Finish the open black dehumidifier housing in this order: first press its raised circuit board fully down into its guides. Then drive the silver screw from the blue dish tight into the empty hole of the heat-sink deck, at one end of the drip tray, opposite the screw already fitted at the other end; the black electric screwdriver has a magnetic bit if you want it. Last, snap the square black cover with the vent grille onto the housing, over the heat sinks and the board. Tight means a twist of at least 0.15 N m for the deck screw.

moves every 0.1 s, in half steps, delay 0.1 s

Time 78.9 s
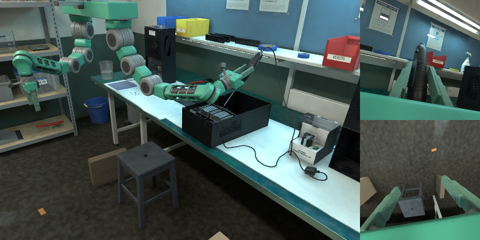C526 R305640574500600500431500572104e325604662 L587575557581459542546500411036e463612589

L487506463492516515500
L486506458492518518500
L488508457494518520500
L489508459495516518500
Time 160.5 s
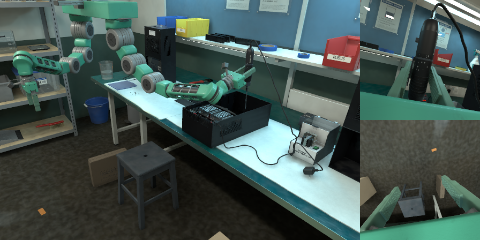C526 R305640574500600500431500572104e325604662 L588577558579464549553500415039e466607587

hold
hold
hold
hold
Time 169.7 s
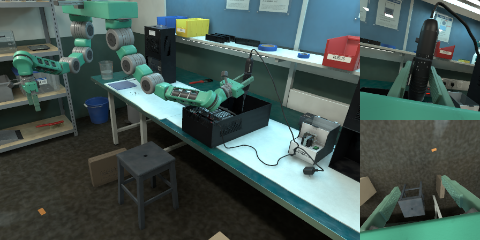C526 R305640574500600500431500572104e325604662 L588587558580466550554506416039e465609587

hold
hold
hold
hold
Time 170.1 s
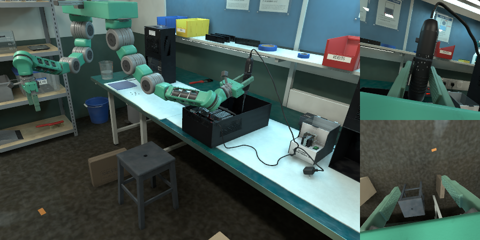C526 R305640574500600500431500572104e325604662 L588587558580466550554506416039e465609587

hold
hold
hold
hold
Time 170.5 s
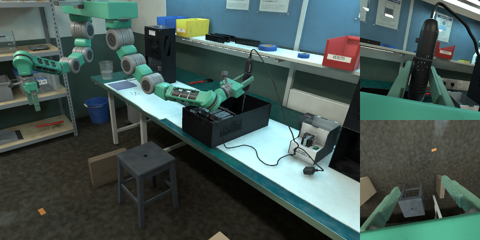C526 R305640574500600500431500572104e325604662 L588587558580466550554506416039e465609587

hold
hold
hold
hold
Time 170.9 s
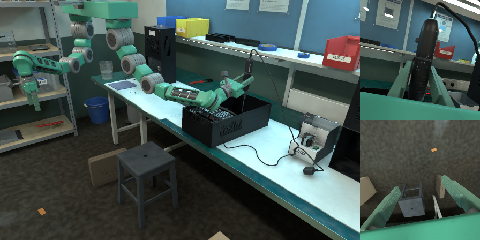C526 R305640574500600500431500572104e325604662 L588587558580466550554506416039e465609587

hold
hold
hold
hold
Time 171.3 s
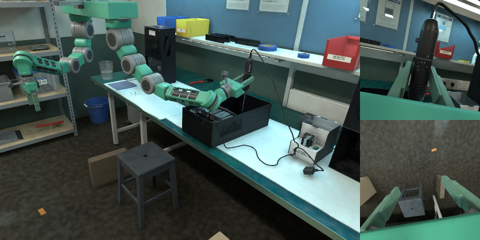C526 R305640574500600500431500572104e325604662 L588587558580466550554506416039e465609587

hold
hold
hold
hold
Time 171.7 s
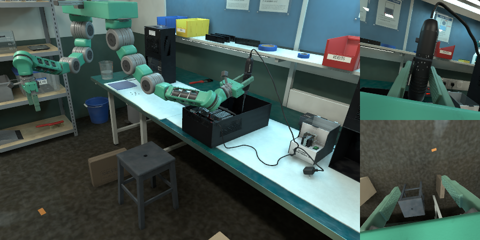C526 R305640574500600500431500572104e325604662 L588587558580466550554506416039e465609587

hold
hold
hold
hold
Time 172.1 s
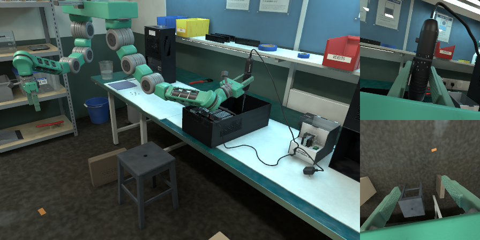C526 R305640574500600500431500572104e325604662 L588587558580466550554506416039e465609587

hold
hold
hold
hold
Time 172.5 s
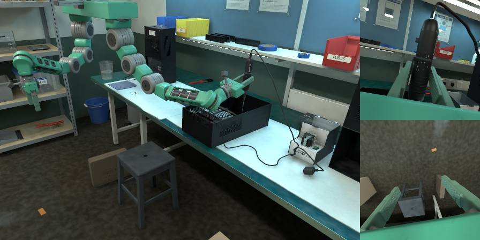C526 R305640574500600500431500572104e325604662 L588587558580466550554506416039e465609587

hold
hold
hold
hold
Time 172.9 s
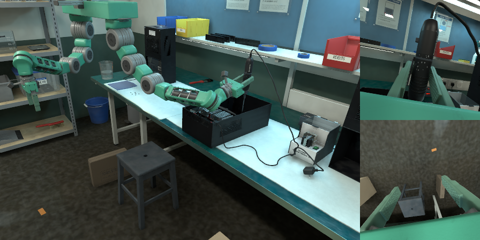C526 R305640574500600500431500572104e325604662 L588587558580466550554506416039e465609587

hold
hold
hold
L501502499
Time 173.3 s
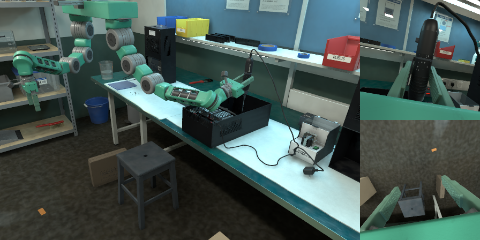C526 R305640574500600500431500572104e325604662 L588587558580466550554506416039e465609587

L501504499
L501506499
L501502499
L501500499
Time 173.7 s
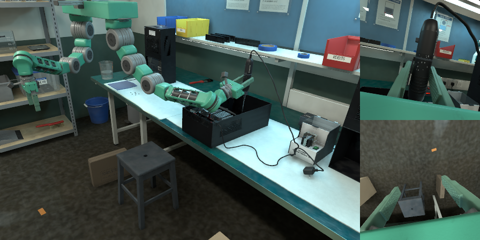C526 R305640574500600500431500572104e325604662 L588589558580466550554506416039e465609587

L501500499
hold
L501500501
L501500501
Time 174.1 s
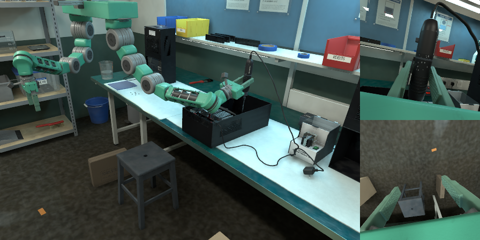C526 R305640574500600500431500572104e325604662 L588589558580466550554506416039e465608587

hold
L501500499
hold
L501502499
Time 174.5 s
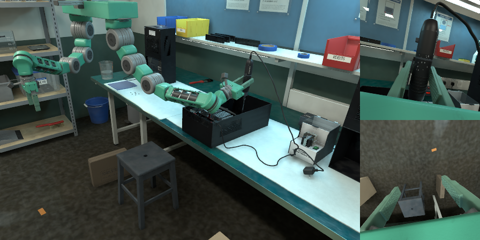C526 R305640574500600500431500572104e325604662 L588590558580466550555505416039e465608587

hold
L500504500
hold
L500504500
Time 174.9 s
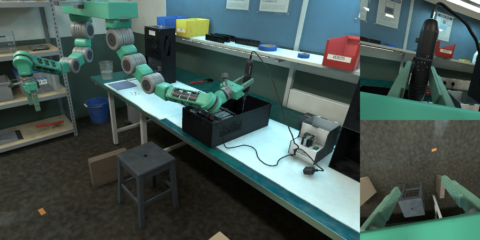C526 R305640574500600500431500572104e325604662 L588590558580466550555506417039e465608587

hold
hold
hold
hold
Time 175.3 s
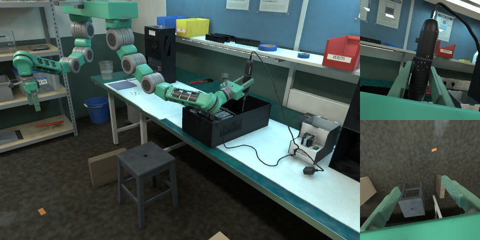C526 R305640574500600500431500572104e325604662 L588590558580466550555505417039e465608587

hold
hold
hold
L500500500500502500500
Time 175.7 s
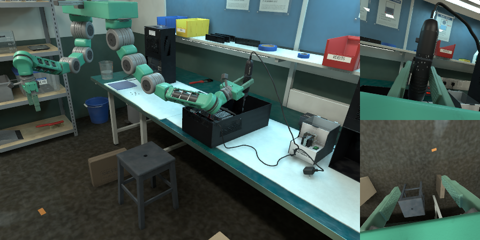C526 R305640574500600500431500572104e325604662 L588590558580466550555505417039e465608587

hold
hold
hold
hold
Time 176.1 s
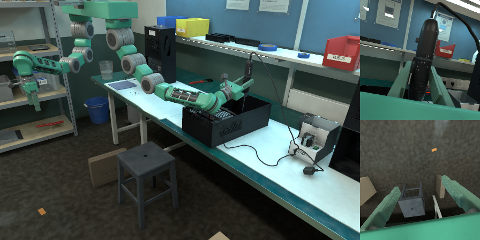C526 R305640574500600500431500572104e325604662 L588590558580466550555505416039e465609587

hold
hold
hold
hold
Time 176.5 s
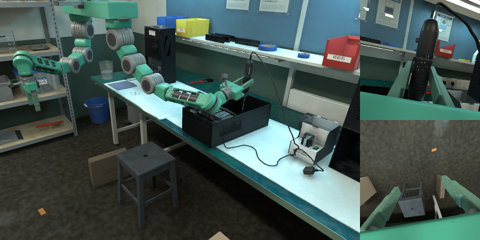C526 R305640574500600500431500572104e325604662 L588591558580466550554505416039e465609587

hold
L501500499
hold
hold
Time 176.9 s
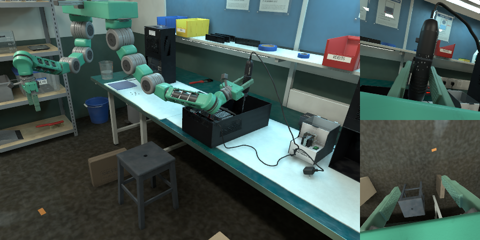C526 R305640574500600500431500572104e325604662 L588591558580466550554506416039e465609587

L500502500
L500504500
hold
hold
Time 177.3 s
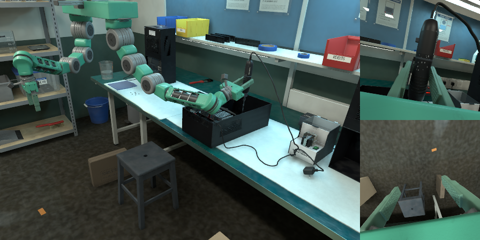C526 R305640574500600500431500572104e325604662 L588591558580466550555505416039e465608587

L500504500
L500506500
hold
L501506499
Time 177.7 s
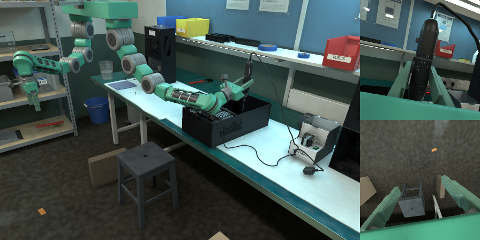C526 R305640574500600500431500572104e325604662 L588591558580466550555505416039e465608587

L500506500
hold
L500506500
hold
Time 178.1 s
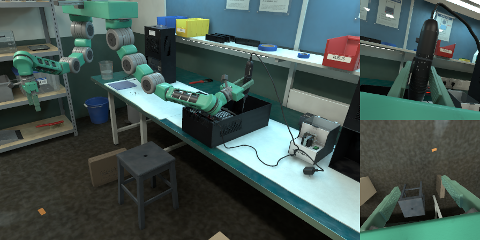C526 R305640574500600500431500572104e325604662 L588591558579466550555505417039e465608587

hold
L499496501
L497486500
L499470499
L501454499
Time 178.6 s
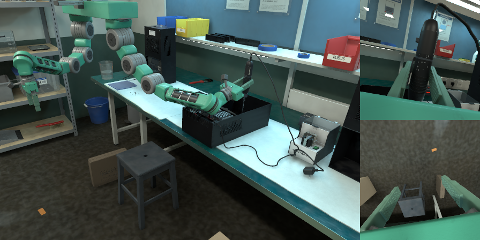C526 R305640574500600500431500572104e325604662 L588591558580466550554505416039e465609587

L501436499
L501430499
L496440493497504503500
L489460485494510508500
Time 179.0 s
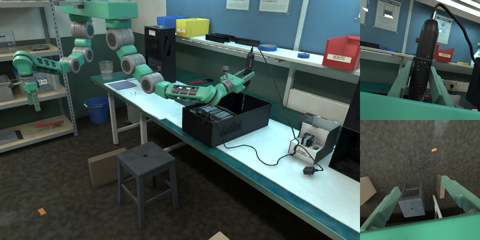C526 R305640574500600500431500572104e325604662 L588580558580466549554506416039e465608587

L484482474491516517500
L479496465491518522500
L477504461491520525500
L478508458491522525500
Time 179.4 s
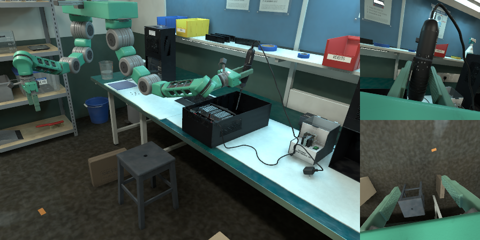C526 R305640574499600500431500572104e325604662 L585578552588480542544507411039e461610588

L478510458491522525500
L478512458493522525500
L479514457495520527500
L481516455495520527500
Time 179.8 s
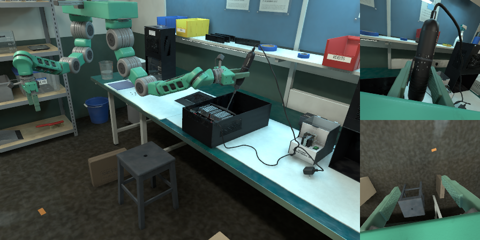C526 R305640574499600500431500572104e325604662 L580580545596498529529509405039e456613588

L481518455498520527500
L479518457498522527500
L478522455500522527500
L478524455500522527500e500498494
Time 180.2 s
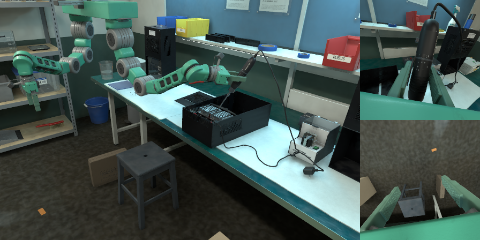C526 R305640574500600500431500572104e325604662 L576584536597517515513511402039e455612588

L479524454502520528500e502494493
L479524454502520528500e506490492
L479524454503520527500e506484492
L481530455506520527500e507484490
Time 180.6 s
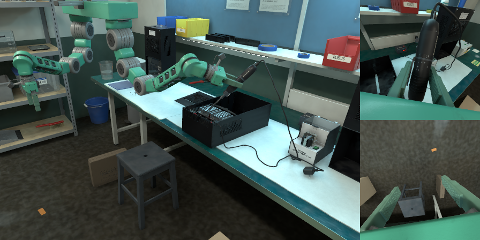C526 R305640574500600500431500572104e325605662 L572590527593536502497514401039e455611587

L481532455506520527500e510482488
L481530455506520527500e513482488
L480530458509520527500
L480532458510520526500
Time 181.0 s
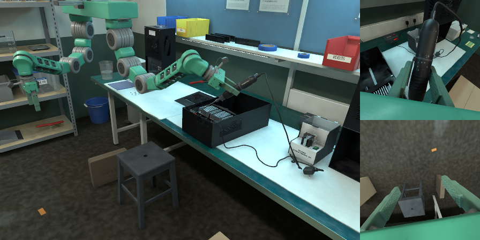C526 R305640574500600500431500572104e325604662 L568596519585553492481516403039e456608585

L480532458510520526500
L480534458512520527500
L482532460513518526500
L485536460515518525500
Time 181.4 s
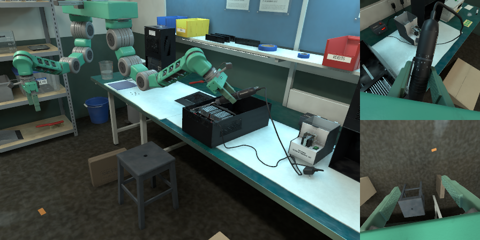C526 R305640574500600500431500572104e325604662 L564603511572568487465519408039e460602582

L485536460515518525500
L486536461516518523500
L487536463517518525500
L490536463519518523500
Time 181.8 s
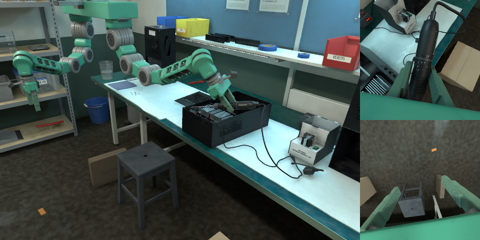C526 R305640574500600500431500572104e325604662 L561611503558581487451522416039e463594577

L493534466518516522500
L494534467518514519500
L498528474515512516500
L499520482512508513500
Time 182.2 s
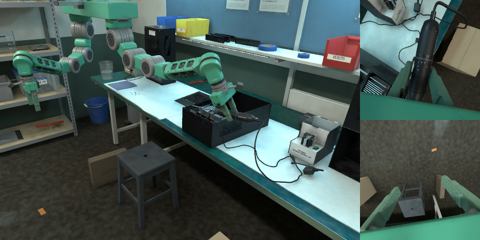C526 R305640574500600500431500572104e325604662 L559619497544590493439524425039e468581571

L502506490
hold
hold
hold
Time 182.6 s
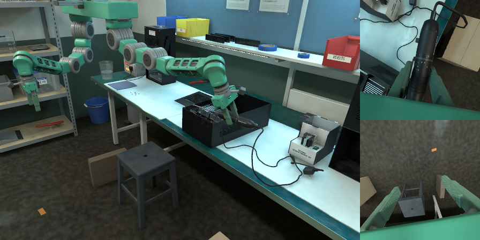C526 R305640574500600500431500572104e325604662 L559621495539592496436524427039e471571568

hold
hold
L501496499
L503496497
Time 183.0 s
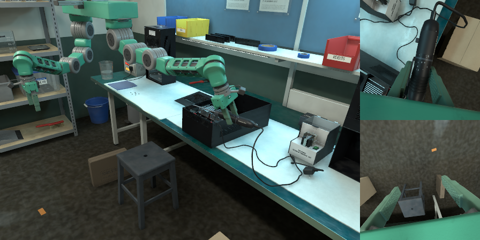C526 R305640574500600500431500572104e325604662 L559621495540592496436524427039e471571568

hold
hold
hold
hold
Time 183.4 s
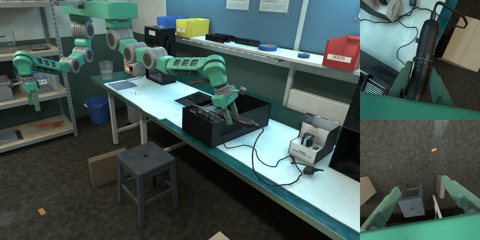C526 R305640574500600500431500572104e325604662 L560621495540592495436524427039e471570568

hold
hold
hold
hold
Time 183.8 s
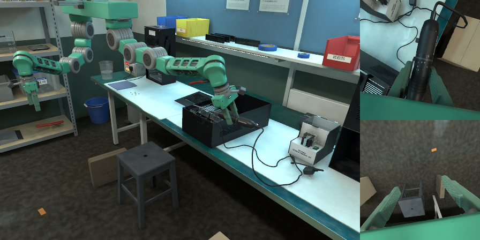C526 R305640574500600500431500572104e325604662 L560621495540592496436524427039e471570568

hold
hold
hold
hold
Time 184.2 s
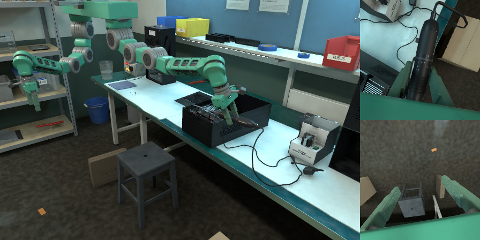C526 R305640574500600500431500572104e325604662 L560621495540592496436524427039e471570568

hold
hold
hold
hold
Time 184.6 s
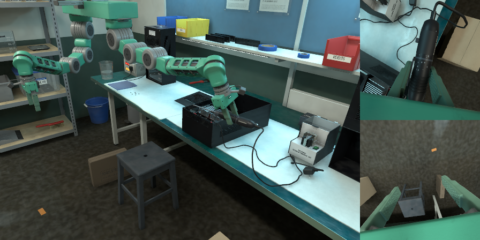C526 R305640574500600500431500572104e325604662 L560621495540592496436524427039e471570568

hold
hold
hold
hold
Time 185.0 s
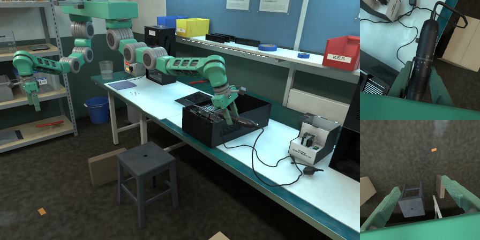C526 R305640574500600500431500572104e325604662 L560621495540592496436524427039e471570568

hold
hold
hold
hold
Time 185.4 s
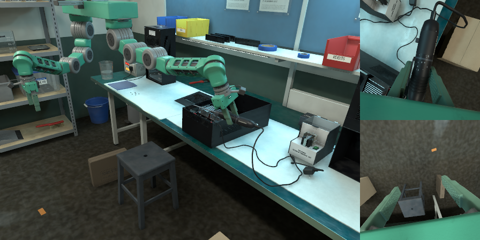C526 R305640574500600500431500572104e325604662 L560621495540592496436524427039e471570568

hold
hold
hold
hold
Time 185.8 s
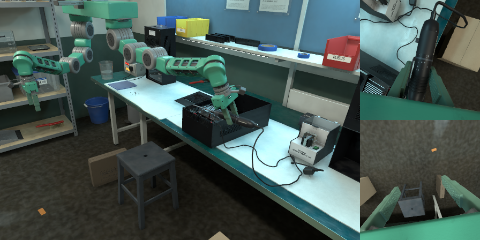C526 R305640574500600500431500572104e325604662 L560621495540592496436524427039e471570568

hold
hold
hold
hold
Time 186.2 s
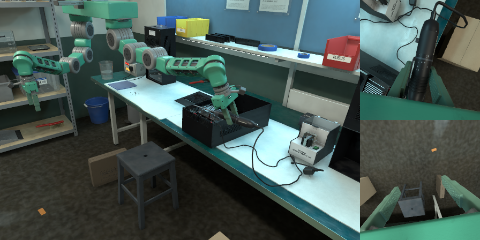C526 R305640574500600500431500572104e325604662 L560621495540592496436524427039e471570568

hold
hold
hold
hold
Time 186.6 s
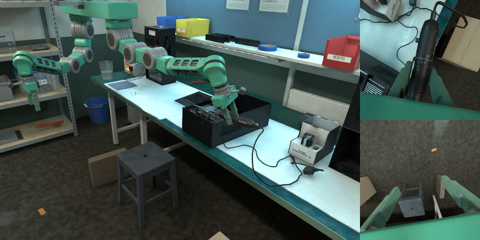C526 R305640574500600500431500572104e325604662 L560621495540592496436524427039e471570568

hold
hold
hold
hold
